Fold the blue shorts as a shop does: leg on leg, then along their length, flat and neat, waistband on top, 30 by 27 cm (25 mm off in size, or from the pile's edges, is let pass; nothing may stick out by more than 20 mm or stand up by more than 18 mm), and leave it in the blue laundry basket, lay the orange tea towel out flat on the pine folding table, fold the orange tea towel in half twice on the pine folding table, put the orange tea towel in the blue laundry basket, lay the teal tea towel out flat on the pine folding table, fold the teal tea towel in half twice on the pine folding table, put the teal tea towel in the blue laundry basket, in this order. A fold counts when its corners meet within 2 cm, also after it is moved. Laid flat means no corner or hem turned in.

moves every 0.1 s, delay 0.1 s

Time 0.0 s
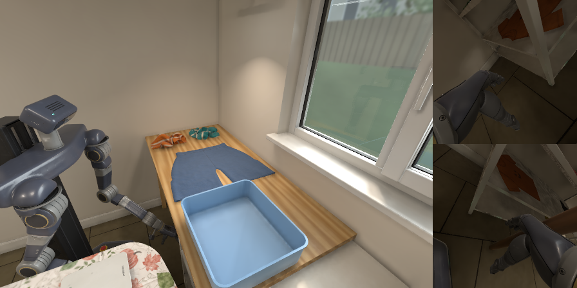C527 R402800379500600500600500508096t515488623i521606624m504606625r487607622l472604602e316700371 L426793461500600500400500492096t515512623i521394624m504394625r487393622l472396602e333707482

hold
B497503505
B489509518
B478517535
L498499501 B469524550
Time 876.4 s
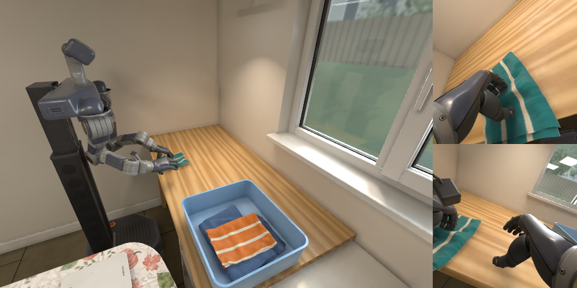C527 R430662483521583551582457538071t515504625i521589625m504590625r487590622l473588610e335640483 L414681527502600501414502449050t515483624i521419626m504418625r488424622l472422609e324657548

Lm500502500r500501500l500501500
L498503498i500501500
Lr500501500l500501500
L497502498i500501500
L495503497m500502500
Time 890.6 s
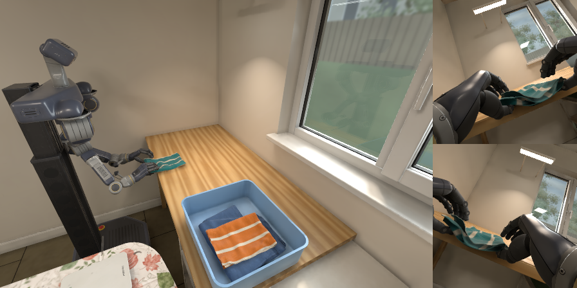C527 R402678503556548567547415521026t516524625i521564626m504566625r487566622l473590609e313627487 L388678532588548499453586479026t515475625i521434625m504435625r488434621l473432609e271638504

R499500500498500503500t499505500i500494500m500495500r500495500 L500500500498500503500t500495500i500505500m500505500r500505500l500505500
R500501500498500503500t500505500i500494500m500495500r500495500 L500501500499500503500t500494500i500505500m500505500r500505500l500505500
R500501499499500503500t500505500i500494500m500495500r500495500 L500501500499500503500t500494500i500505500m500505500r500505500l500505500
R499501499499500503500t500505500i500493500m500495500r500495500 L501501499499500503500t499494500i500506500m500505500r500505500l500505500
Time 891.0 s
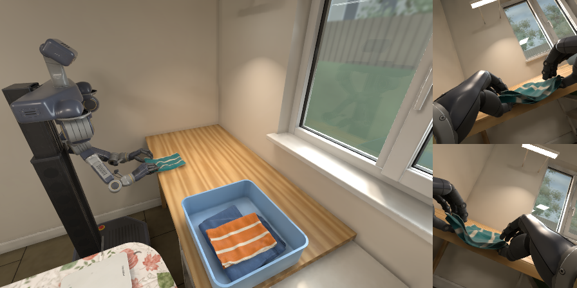C527 R402678503554552566551417523013t515530625i521557626m504559626r488560622l472590609e312626487 L388678532585552498449583477014t516469625i521440626m504441625r488440622l472439609e269637504

R499501499499500503500t500506500i500493500m500494500r500495500 L501501499499500503500t499494500i500506500m500505500r500505500l500505500
R500501499499500503500t500506500i500493499m500494500r500494500 L500501500498500503500t500494500i500506500m500505500r500505500l500505500
R500501500498500502500t500506499i500494498m500494499r500494500 L500501500498500503500t500494500i500506500m500505500r500505500l500505500
R499501500498500502500t500507499m500494499r500494500 L500501500499500502500t500493500i500506499m500506500r500505500l500505500
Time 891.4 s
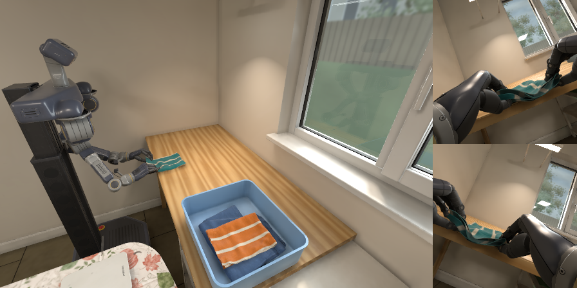C527 R401679503552556565555420525003t515534625i521551626m504553626r488554622l472590609e312625488 L388679532583556496445580475003t515464625i521446626m504446626r488446622l472445609e268637505

Rt500503499m500494500r500494500 L500500500500500501500t500491499i500507498m500506499r500505500l500506500
R500500499500500501500t500503499i500498499m500498499r500495500 Lt500494498i500505498r500505500
Rt501515495i499491497m501496497 Lt501482494i499511497m500506497
R500499500t502527490i498486495m501494496l500499500 Lt503471488i498516493m501509495
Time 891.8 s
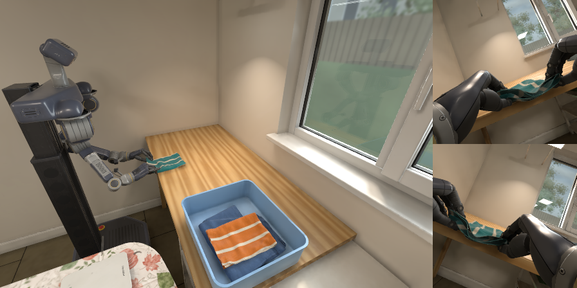C527 R401679503551557564556421526002t515535625i521551626m504551626r488547622l472590609e311625488 L388679532582557496444579475002t515464626i522447626m503447627r487452622l472451609e268637505

Rt503533485i498481492m501491495 Lt504463483i497521491m501511494
Rl500499500
Rl500498501
hold
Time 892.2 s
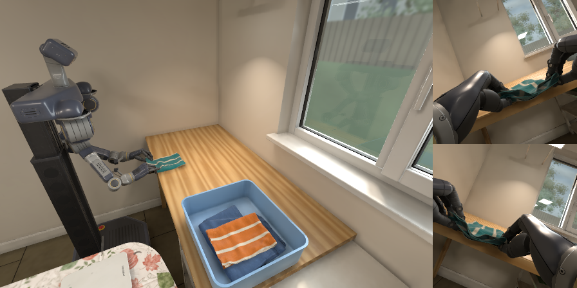C527 R401679503551557564556421526000t515536625i520550626m504551626r488547622l472589609e311624488 L388679532582557496444579475001t515464626i523448626m503447627r487452622l472451609e268637505

hold
R501495500500500501500l500501500e501496504 L502494500499500502500
R503489501499500503500 L504489501498500503500
R505485502498500503500 L505486502498500503500
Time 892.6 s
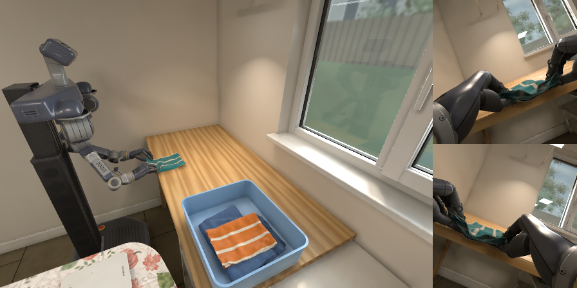C527 R402677503549559564558423526000t515536625i520550626m504551626r488547622l472588610e311623489 L389677533581559496442577474001t515464626i523448626m503447627r488453622l472451609e267636506

R506483503498500503500 L505484503498500504500
R507482504498500504500 L506482503498500504500
R508480504498500505500 L508481504498500504500
R509479504498500505500 L510480505498500505500
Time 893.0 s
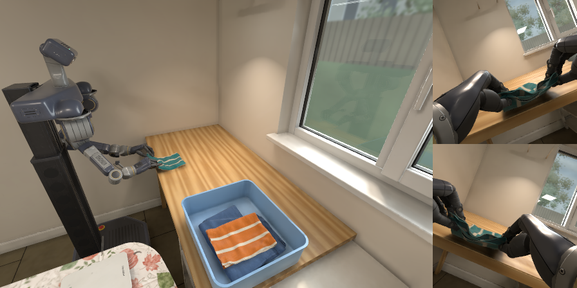C527 R405669505545564562562427529000t515536625i520550626m504551626r488547622l472588610e309618491 L392669534577563493438573472001t515464626i523448626m503447627r488453622l472451609e264637512

R510479505498500505500 L511479505498500506500
R512478505498500505500e497495501 L511478506498499506500
R513478505497500505500e498496501 L512477506498499505500
R513477505497500505500e498499499 L513476506498500505500
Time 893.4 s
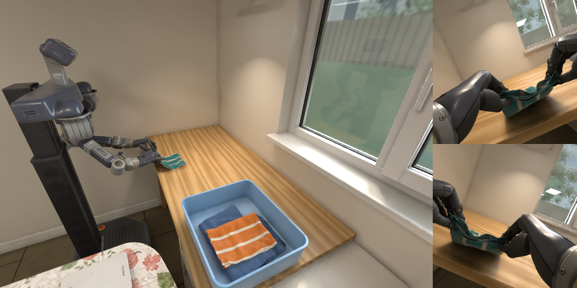C527 R410660508540570560568434532000t515536625i520551626m504551626r488547622l472588610e308616492 L397660537571570492432566469001t515464626i523448626m503447627r488453622l472451609e265642530

R514477506498500505500e499505496 L514476506497500505500
R514477507498500505500e501508496 L515477506498500505500
R515477506498501505500e505509498 L515477505498500505500
R516477506498501504500e510510501 L516477505498500505500
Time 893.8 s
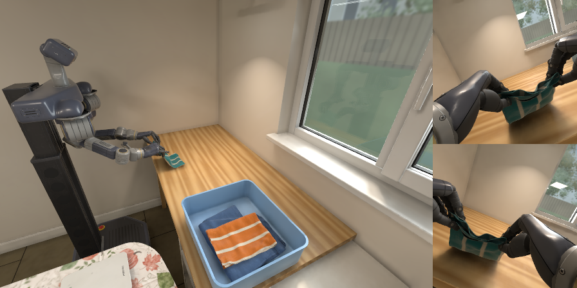C527 R416650511534575557573441534000t515536625i520551626m504551626r488547622l472588610e309618491 L403650540566574488427559466001t515464626i523448626m503447627r488453622l472451609e275649546

R516478506498500504500e514511504 L516478506498499505500
R515478506498500504500e518510506 L515478507498499504500
R515478506498500504500e520510507 L515479507499500504500
R514479506499500504500e522510507 L515479506499500504500
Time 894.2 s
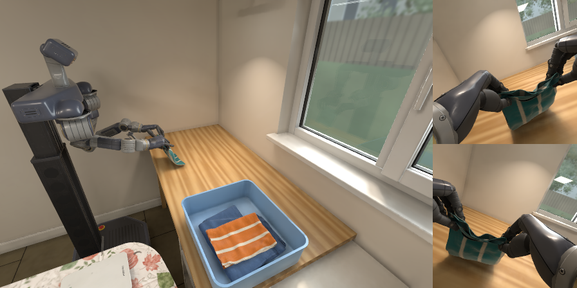C527 R423641514529579554577447536000t515536625i520551626m504551626r488547622l472588610e317623493 L410641543560579487423553465001t515464626i523448626m503447627r488453622l472451609e292655542

R514480506499500504500e523509507 L514479505498500504500
R513480506499500503500e524509506 L513479506498500503500t504463483
R512480505499500503500e524508507 L512480506499500503500
R511482505499500503500e525507507 L511482505499500503500
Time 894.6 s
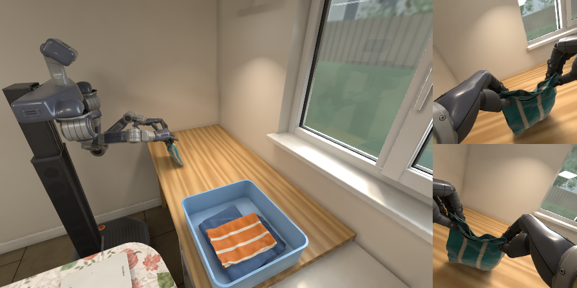C527 R430632516525581553580452537000t515536625i520551626m504551626r488547622l472588610e327627496 L416632545556581484420548463001t515464626i523448626m503447627r488453622l472451609e311657533

R511483505499500502500e525505505 L511482504499500503500
R510484505499500502500e523504505 L510483505499500503500
R509485504499500502500e520494511 L509485504499500502500
R509487503499500502500e511468526 L508487504499500502500e528491491
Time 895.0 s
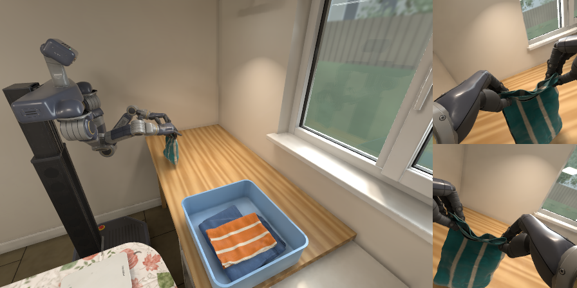C527 R434625518521583551582456538000t515536625i520551626m504551626r488547622l472588610e337627500 L421625547553583483418544463001t515464626i523448626m503447627r488453622l472451609e328655528

R506488503e504448533 L507489503e524491492
R502493502500500501500e501462521 L503493501e513495496
Re501486507
hold
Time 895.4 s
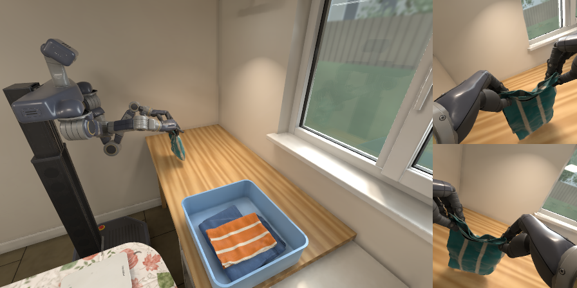C527 R436622520520584550583458538000t515536625i520551626m504551626r488547622l472588610e338612509 L423622549551584482418543463001t515464626i523448626m503447627r488453622l472451609e334652526

hold
R499499499
hold
hold
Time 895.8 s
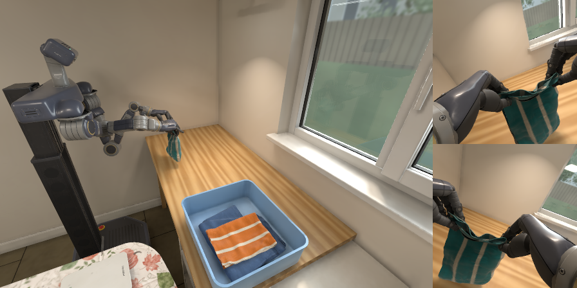C527 R436622519520584550583458538000t515536625i520551626m504551626r488547622l472588610e338612509 L423622548552584482418543463001t515464626i523448626m503447627r488453622l472451609e334652526

R499499499
hold
hold
R499499499
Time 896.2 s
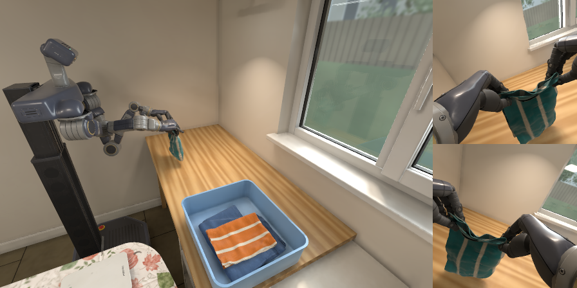C527 R436622519520584550583458538000t515536625i520551626m504551626r488547622l472588610e338612509 L423622548552584482418543463001t515464626i523448626m503447627r488453622l472451609e334652526

hold
hold
hold
L500500499
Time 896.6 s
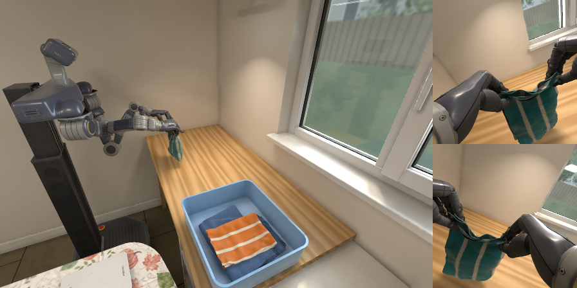C527 R436622519520584550583458538000t515536625i520551626m504551626r488547622l472588610e338612509 L423622548552584482418543463001t515464626i523448626m503447627r488453622l472451609e334652526

R500500499e500498499 Le496496501
Re499496497 L499500499500500501500e491494502
Re498495496 Le488492503
Re497494496 Le486492503
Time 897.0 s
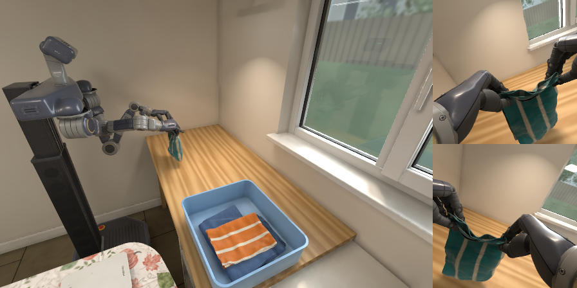C527 R436622519520584551582458538000t515536625i520551626m504551626r488547622l472588610e337611508 L423622548551584482417542463001t515464626i523448626m503447627r488453622l472451609e330650526

R499500499e497493495 Le484490504
Re496493494 Le482488505
Re496491493 Le481486505
Re496490493 Le480485505
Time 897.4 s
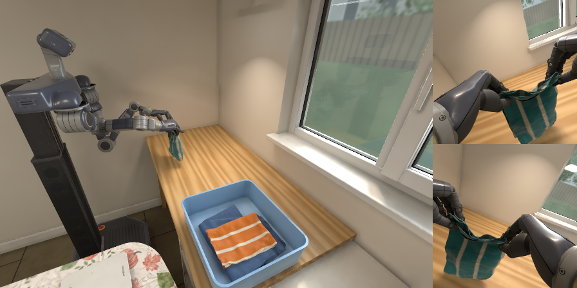C527 R436622519520584551582458538000t515536625i520551626m504551626r488547622l472588610e335607505 L423622548551584482417542463001t515464626i523448626m503447627r488453622l472451609e323645529

Re496490493 Le480483506
Re496489493 Le481482506
Re496489493 Le482482506
Re497489493 Le483482505
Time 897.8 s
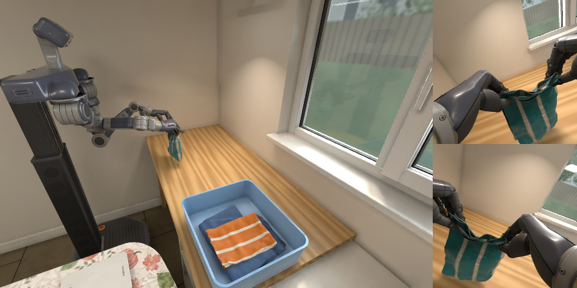C527 R436622519520584551583458537000t515536625i520551626m504551626r488547622l472588610e333602502 L423622548551584482417542463001t515464626i523448626m503447627r488453622l472451609e315637532

Re497489493 Le485481505
Re498489493 Le486482505
Re498490494 Le488483504
Re499491495 Le491485503
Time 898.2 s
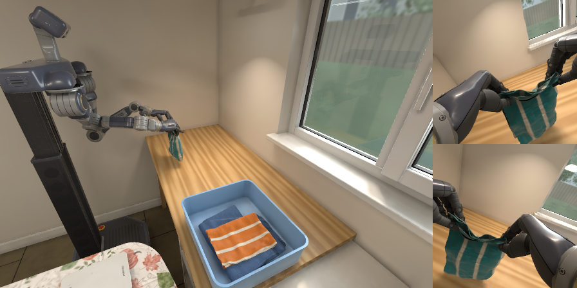C527 R436622519520584551583458537000t515536625i520551626m504551626r488547622l472588610e332597499 L423622548551584482417542463001t515464626i523448626m503447627r488453622l472451609e308629534

R499499499e499492496 Le493487503
Re500493497 Le495490502
hold
Re500497499 L499498499e498496501
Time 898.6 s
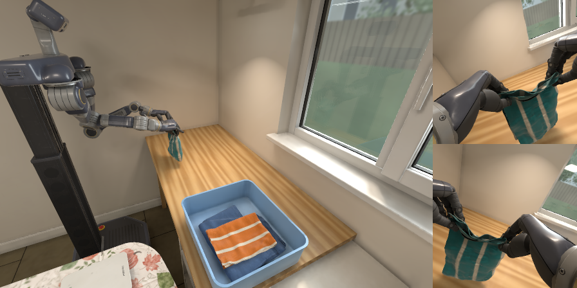C527 R436622519520584551582458538000t515536625i520551626m504551626r488547622l472588610e331595497 L423623548551584482417542463001t515464626i523448626m503447627r488453622l472451609e306624535

hold
hold
hold
hold
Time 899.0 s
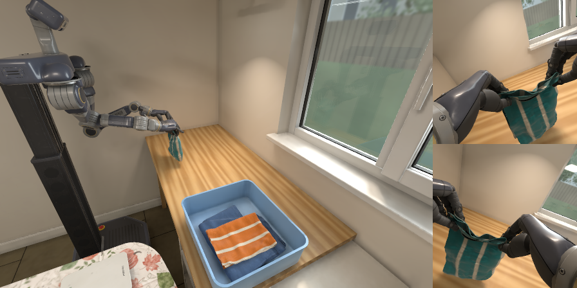C527 R436622519520584550582458538000t515536625i520551626m504551626r488547622l472588610e331594497 L423622548551584482417542463001t515464626i523448626m503447627r488453622l472451609e305623535

hold
hold
Re500509492
Re499522479
Re499528470
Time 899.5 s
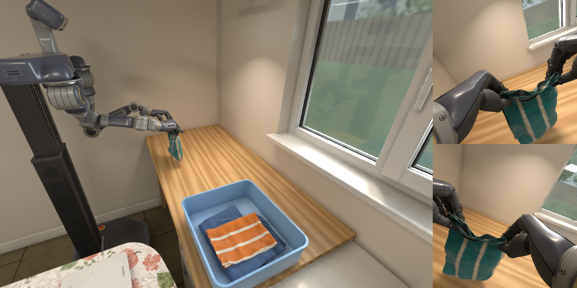C527 R436622519520584550583458537000t515536625i520551626m504551626r488547622l472588610e331599493 L423622549551584482417542463001t515464626i523448626m503447627r488453622l472451609e306624535

Re501529467
Re504527466
Re506525465
Re509523464
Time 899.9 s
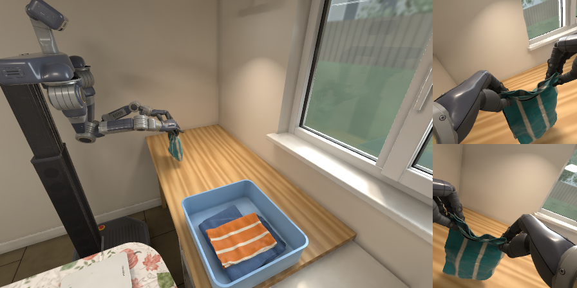C527 R436622519520584550583458538000t515536625i520551626m504551626r488547622l472588610e332611478 L423622548551584482417542463001t515464626i523448626m503447627r488453622l472451609e305623535

Re511521464
Re513518464
R499499499e515516463
Re517514464
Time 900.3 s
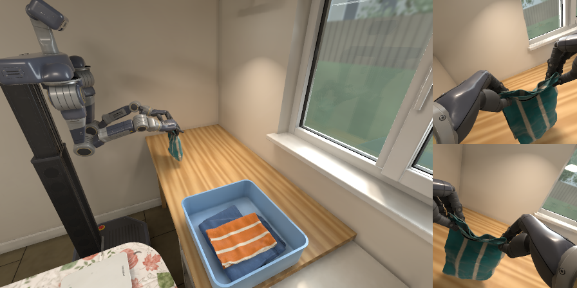C527 R436622519520584550583458538000t515536625i520551626m504551626r488547622l472588610e337619461 L423622548551584482417542463001t515464626i523448626m503447627r488453622l472451609e306623535

Re518511465
Re516507471
hold
hold
